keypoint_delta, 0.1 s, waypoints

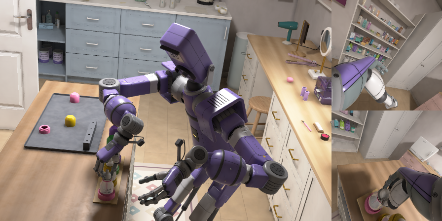R -127 1036 1424, 0 100 0, -85 0 -53, 22, tips 15 28 124, 23 65 125, 6 65 125, -10 43 56. L 15 899 1161, -90 42 -6, -7 0 100, 80, tips 15 1 124, 24 -94 126, 7 -95 125, -10 -41 66. Base. Camera 1155, 5 46 89, 99 -10 0

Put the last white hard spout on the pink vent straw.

R501503500486499492511499508t501511497i499494498m500494498r500499500 L500500499500500505500500496t499500500i500499499m500500500r500500500 B500500500
